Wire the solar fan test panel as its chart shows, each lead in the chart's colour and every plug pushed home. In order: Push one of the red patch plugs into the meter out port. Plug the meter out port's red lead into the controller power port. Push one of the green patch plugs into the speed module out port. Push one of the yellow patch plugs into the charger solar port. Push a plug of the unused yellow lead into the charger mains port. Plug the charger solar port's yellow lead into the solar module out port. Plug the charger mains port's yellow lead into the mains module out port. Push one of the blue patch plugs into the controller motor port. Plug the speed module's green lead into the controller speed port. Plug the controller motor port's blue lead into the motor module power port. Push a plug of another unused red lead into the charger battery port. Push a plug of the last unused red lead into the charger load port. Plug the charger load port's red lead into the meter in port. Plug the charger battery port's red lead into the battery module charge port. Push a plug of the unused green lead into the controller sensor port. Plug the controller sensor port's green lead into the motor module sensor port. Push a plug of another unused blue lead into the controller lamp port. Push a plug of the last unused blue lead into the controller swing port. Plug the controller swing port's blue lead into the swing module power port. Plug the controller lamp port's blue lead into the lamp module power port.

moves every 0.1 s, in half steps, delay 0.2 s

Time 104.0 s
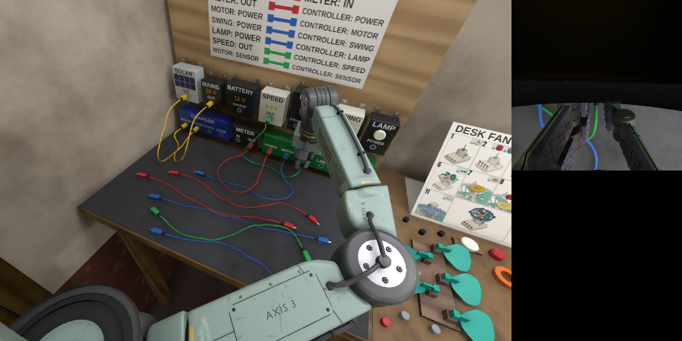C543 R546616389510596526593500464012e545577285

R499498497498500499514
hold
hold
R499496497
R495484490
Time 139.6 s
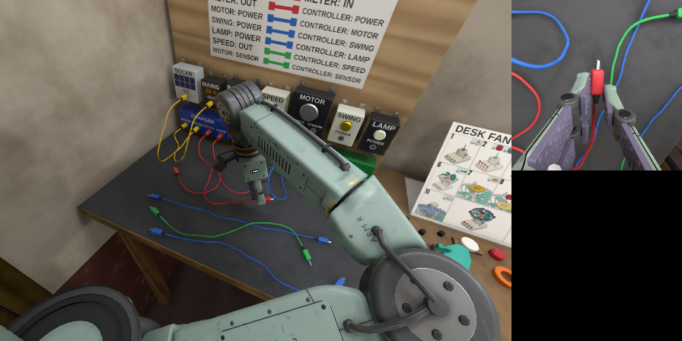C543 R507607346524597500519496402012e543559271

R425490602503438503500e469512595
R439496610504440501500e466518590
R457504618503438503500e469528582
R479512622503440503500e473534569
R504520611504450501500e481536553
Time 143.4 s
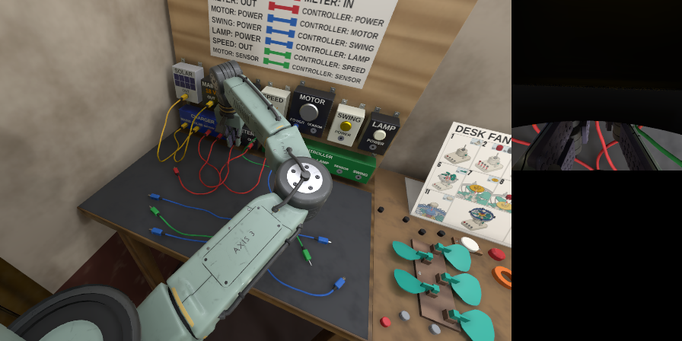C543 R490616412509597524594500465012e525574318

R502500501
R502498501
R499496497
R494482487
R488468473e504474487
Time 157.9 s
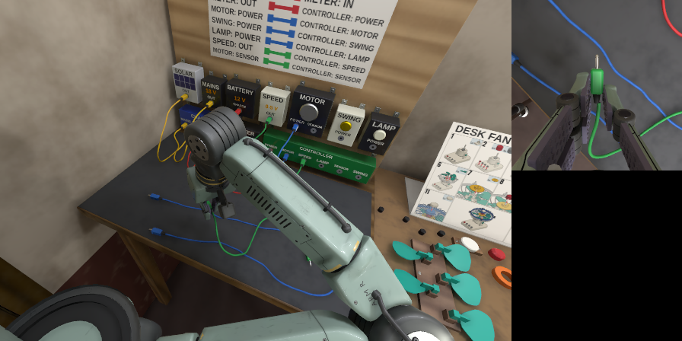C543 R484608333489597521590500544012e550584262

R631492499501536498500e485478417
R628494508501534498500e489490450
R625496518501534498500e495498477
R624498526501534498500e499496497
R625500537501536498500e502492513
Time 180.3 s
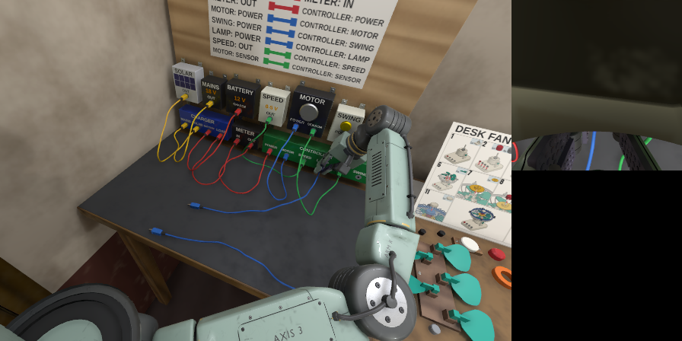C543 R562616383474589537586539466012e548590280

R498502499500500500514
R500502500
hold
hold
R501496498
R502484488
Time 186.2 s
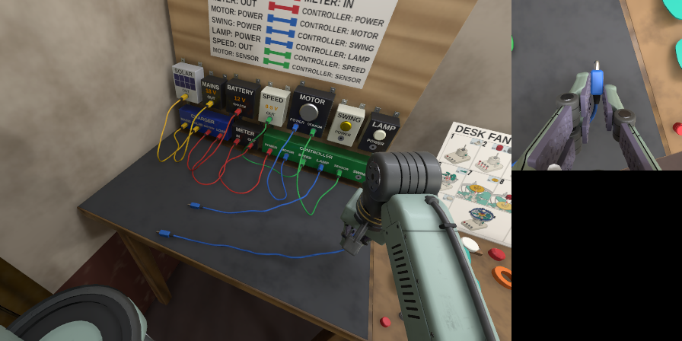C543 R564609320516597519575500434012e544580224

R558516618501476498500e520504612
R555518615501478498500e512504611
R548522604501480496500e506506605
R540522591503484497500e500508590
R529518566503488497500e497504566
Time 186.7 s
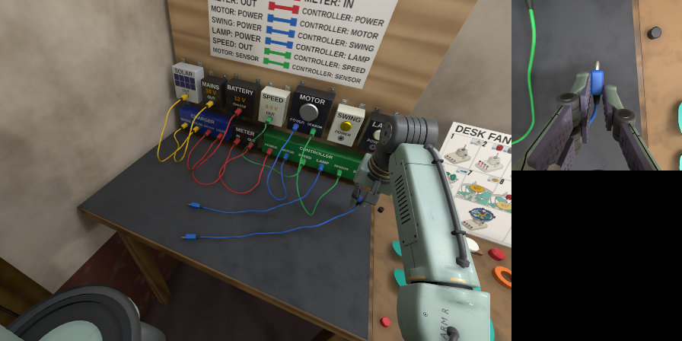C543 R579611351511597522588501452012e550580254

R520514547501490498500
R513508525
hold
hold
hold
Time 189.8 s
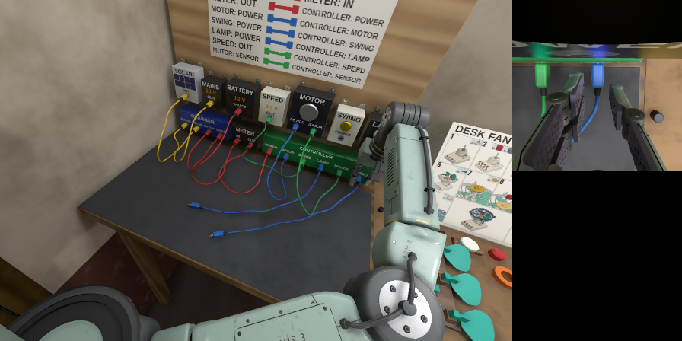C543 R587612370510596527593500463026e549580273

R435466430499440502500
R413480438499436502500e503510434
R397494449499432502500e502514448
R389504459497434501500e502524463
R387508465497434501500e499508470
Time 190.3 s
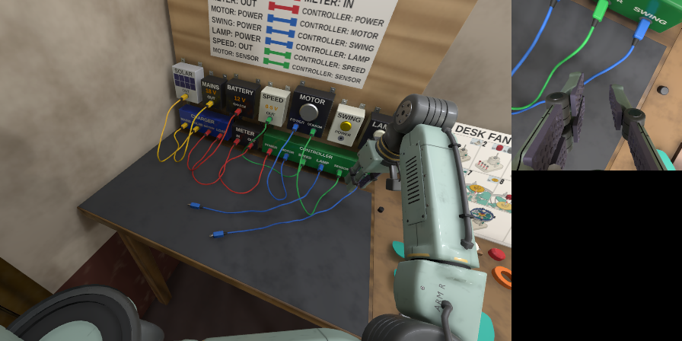C543 R572602354498596528600499509026e550580257

R382510468497432501500e497494476
R386510469497434501500e499500485
R386512469499434504500e497490484
R386512469499432504500e498492493
R386510469497432501500e502504513
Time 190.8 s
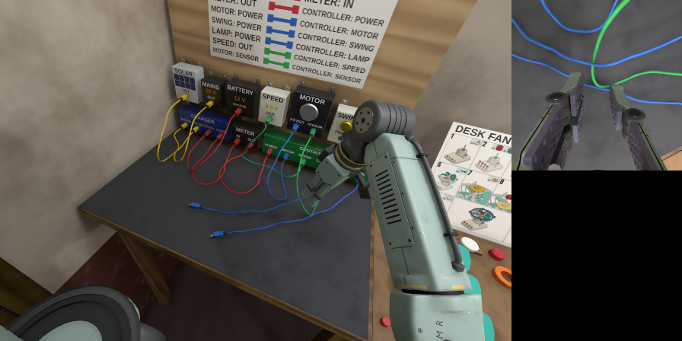C543 R542604344483596521576499565026e550581249

R386510469497434501500e500490513
R386512469499434502500e499484516
R386514469499434502500e503498530
R399518473499440502500e505514542
R417524477499448502500e504520546
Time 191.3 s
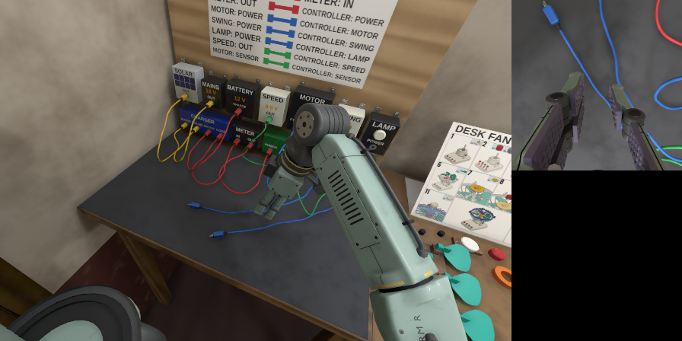C543 R511607335475597506523500597026e549578249

R442530483499458502500e503522535
R471532493499472502500
R490522499499484502500
R498506499
hold
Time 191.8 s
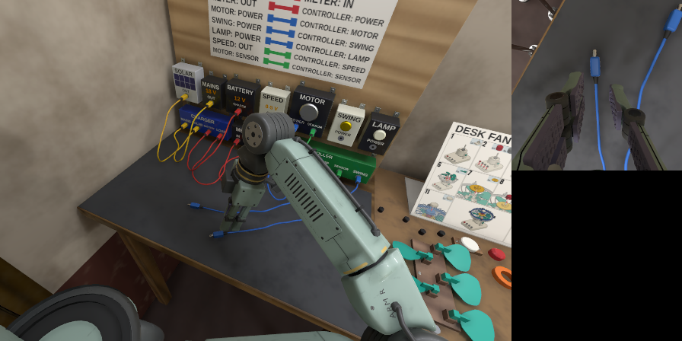C543 R492614330474596494480500598026e550583259

hold
R492522499
R486542498
R486542498e500516500
R490530499
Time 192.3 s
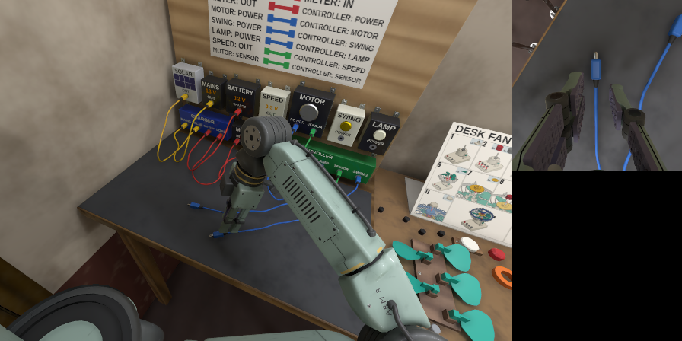C543 R491616330474596494478500598026e551585259

R494520498
R498512499
hold
hold
hold
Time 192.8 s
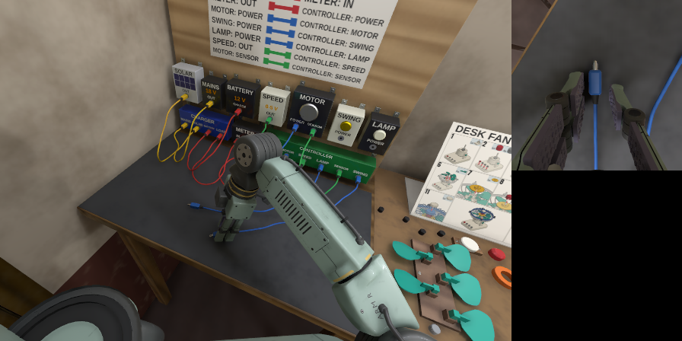C543 R489624329474596494478500598026e551588259

R500500500500500500474
R500502500
hold
hold
hold
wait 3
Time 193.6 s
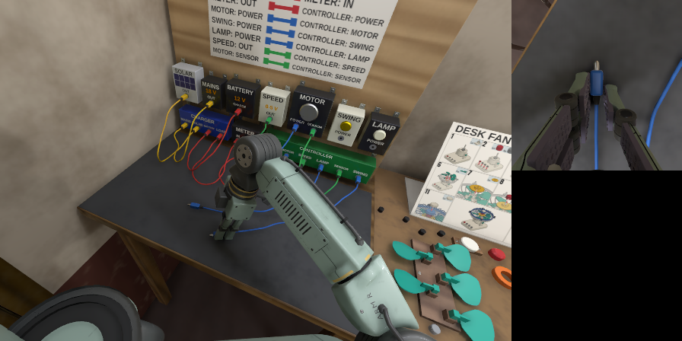C543 R489624329474596493478501598013e551589259

hold
hold
hold
hold
R508482502
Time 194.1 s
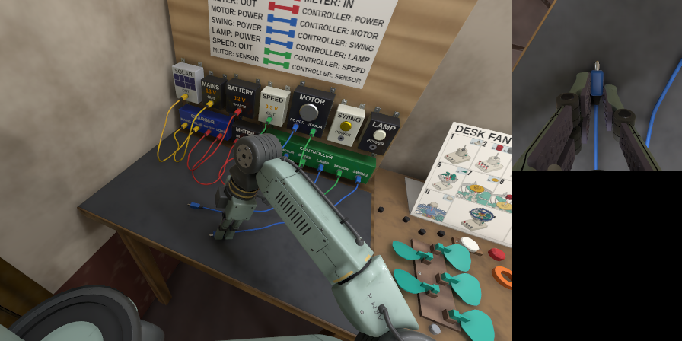C543 R489624329474596494478500598012e551589259

R516464503500502500500
R531448502500518500500e496466480
R546438500500536500500
R567426495500550500500
R583420489500560500500e486454432
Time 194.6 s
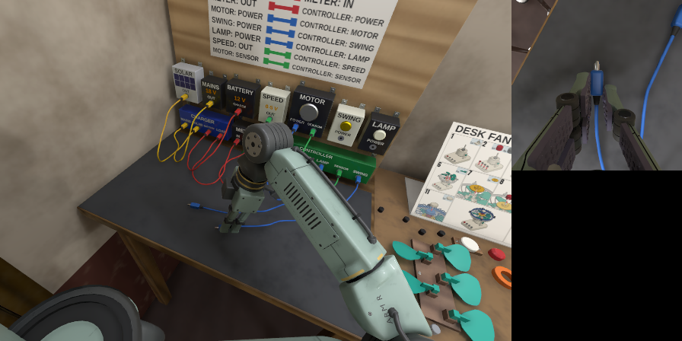C543 R494616330473596496487500599012e551585257

R592418488500566500500e481448429
R595422487498566499500e479450441
R601424493498568499500e476446450
R604424503501566498500e477446467
R601430514501564498500e478446489
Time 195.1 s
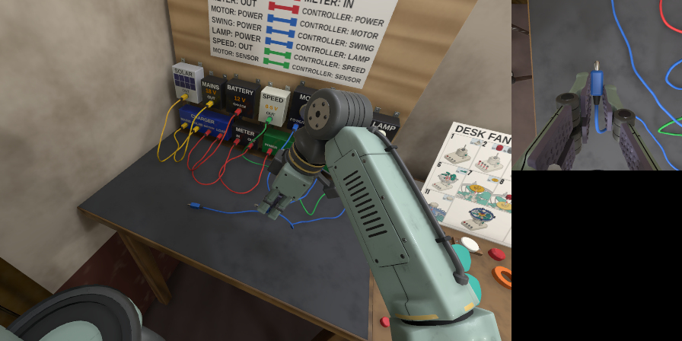C543 R518594327475596511544501590012e547573240

R600434529499566497500e480442508
R599444551499568497500e485442533
R592460572501568498500e497462560
R572490595501566496500e506484578
R555514615501568496500e505486588
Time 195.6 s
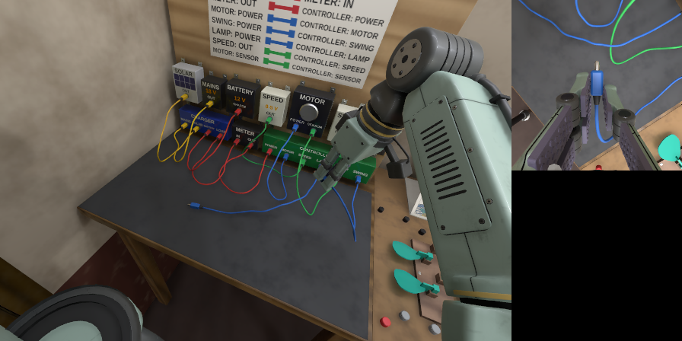C543 R545576335486596523588502547012e542558239

R544526617501566496500e506500597
R540532616501564498500e502508602
R535536604501556498500
R532532588501550496500e495510580
R525528565501538496500e498522563
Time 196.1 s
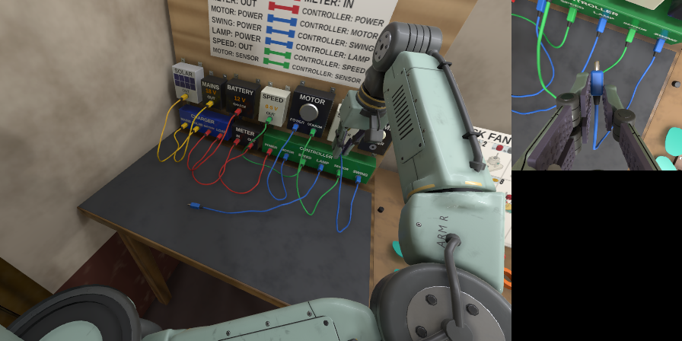C543 R559580364502597525599501487012e543556264

R517526545501526498500e498520544
R506518525501514498500
hold
hold
hold
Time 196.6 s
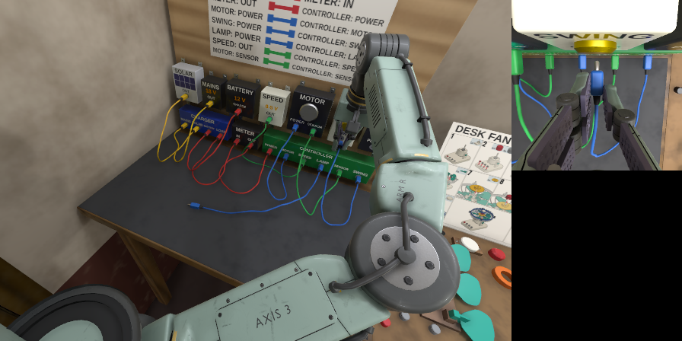C543 R564586376510597524592500462012e541559279

hold
R499500502
R501500504
R504502512502500501500
R505502516503500499500
R508500515
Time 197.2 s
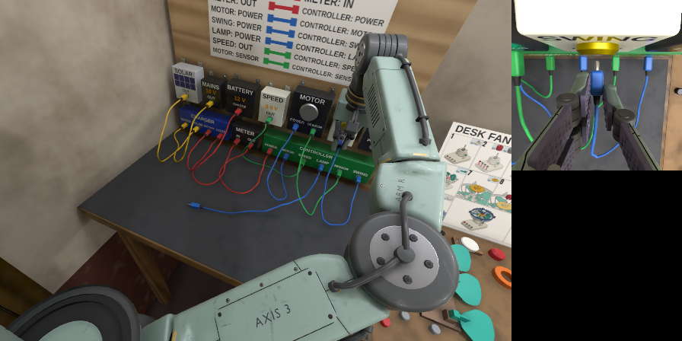C543 R564586377510596524593500462012e541559279

R506498515
R505500516
R507502517
R508502520
R507502517
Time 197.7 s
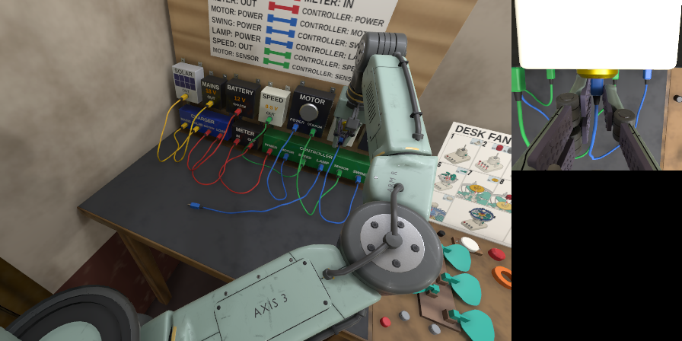C543 R566586381511596525592500462012e540559283

hold
hold
R501502504
R499502497
R497502497
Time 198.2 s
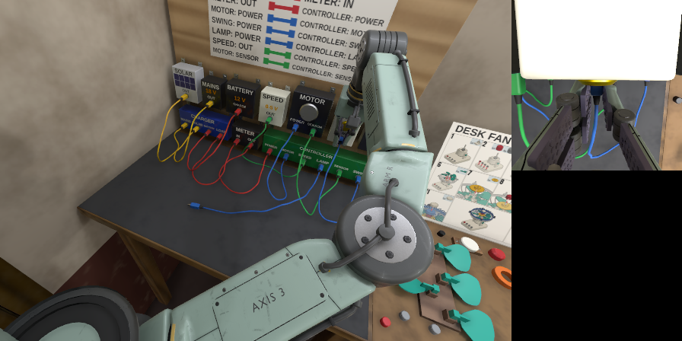C543 R566586381510597524593500462012e540560286

hold
hold
R498502499499498502514
hold
R498500499
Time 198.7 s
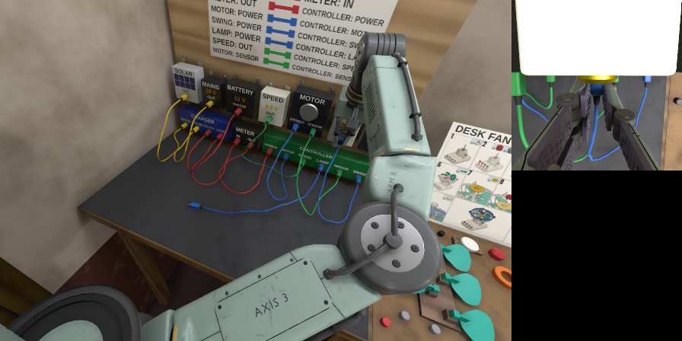C543 R566586381511596526592500462012e541560283

R499496497
R495482490
R487470477500498500500
R468466458500484500500e504482457
R448470441500468500500e510488436
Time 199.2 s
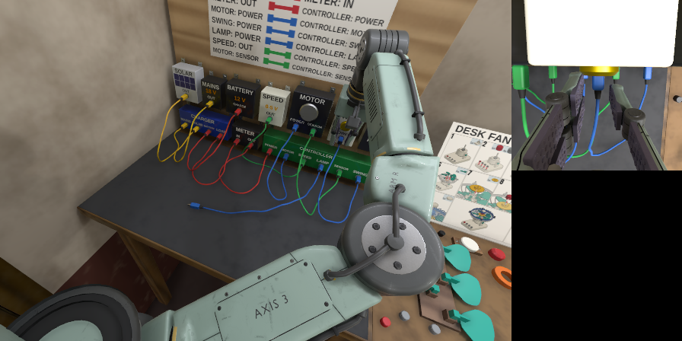C543 R565584380510596526593500463026e541559283

R429482426500454500500e515500421
R412492416499444502500e519516418
R397504418497440501500e517526428
R390516430497440501500e514530446
R383530447497438503500e514536471
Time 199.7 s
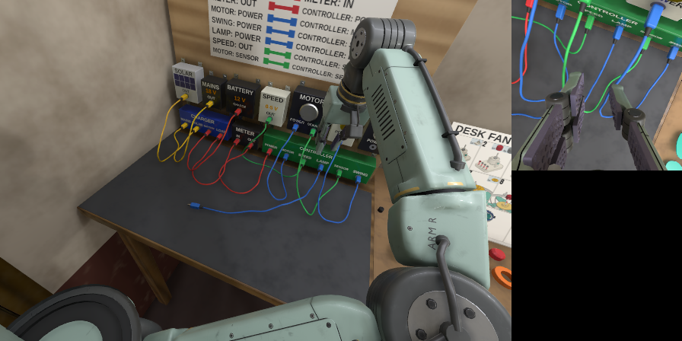C543 R547578361501596528600499499026e544558265

R378540462497436503500e513538492
R376548480497436501500e514542515
R377554491497438501500e512540535
R379556496497438503500e510540547
R379556498499438504500e507540557
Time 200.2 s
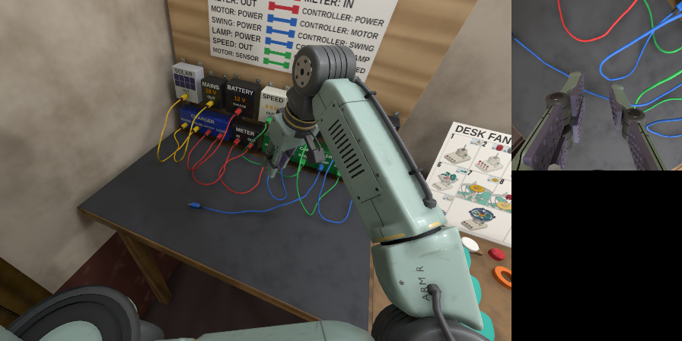C543 R515588350486596523584499554026e547568258

R377560497499438502500e502538566
R381560497499440502500e498538571
R400560497499446502500e495538568
R421558497500452500500e493536559
R448554498500462500500e495534541
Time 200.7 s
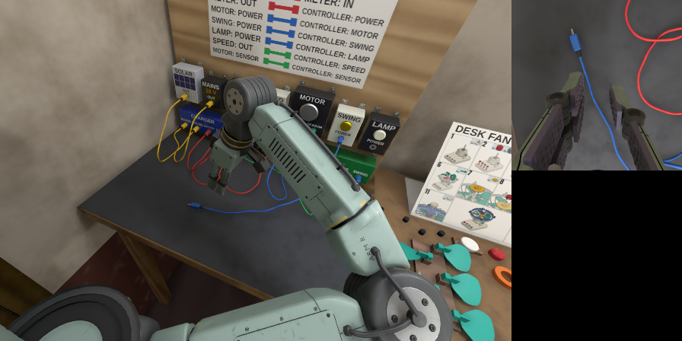C543 R483604349476596511542500591026e548577274

R477544501499476502500e497530522
R492526499499488502500
R498508499
hold
hold
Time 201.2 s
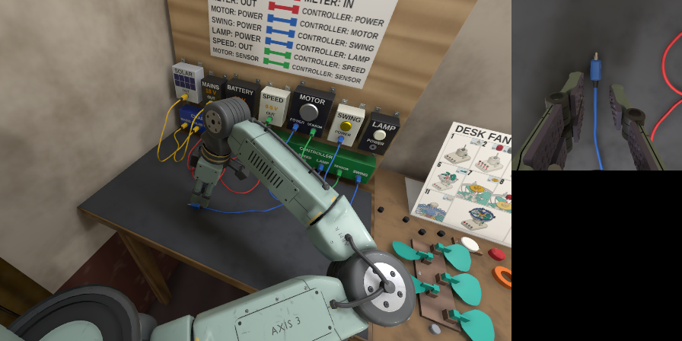C543 R473615349474596504518501598026e547585283

hold
R493520502500502500500
R487540502500504500500
R489542503
R491532501
R494520500e500504500
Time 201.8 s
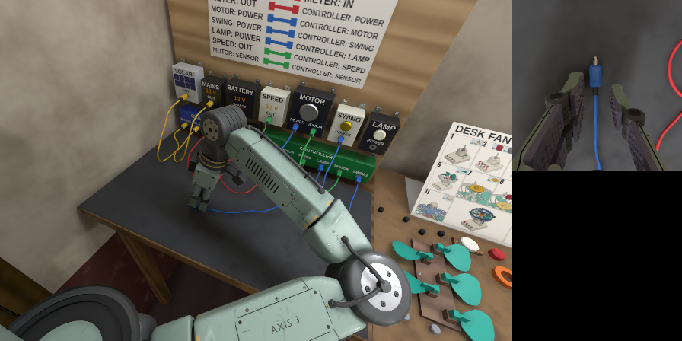C543 R472620349474596505520501598026e547587284

R496512501
R500504500
hold
hold
R500500500500500500474
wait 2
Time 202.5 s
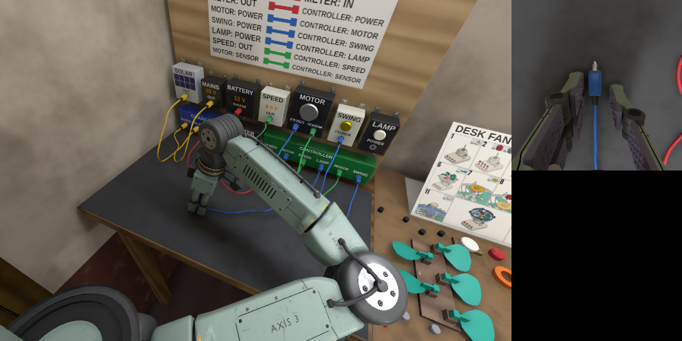C543 R471624349474596505520501598026e547590284

hold
hold
hold
hold
hold
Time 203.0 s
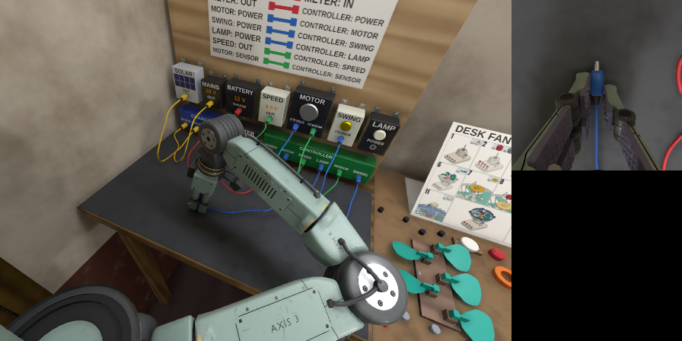C543 R471624350474596505520501598012e547590284

hold
hold
R509484499
R520464496500502500500
R537448489500514500500
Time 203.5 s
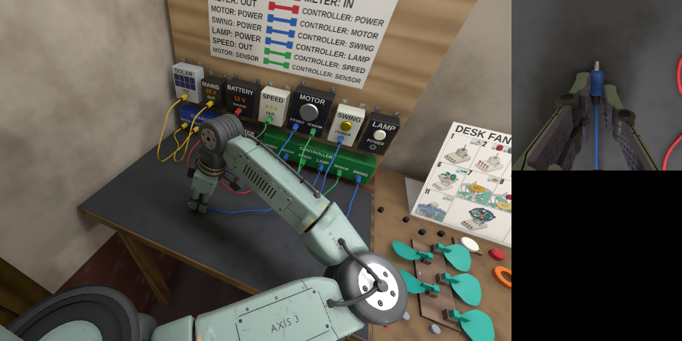C543 R471624349474596505520501598012e547590284

R557438481500526500500e510466444
R579436471500534500500e514470418
R594438463500540500500e511478409
R604440458500542500500e505478403
R605444456498542499500e500478405
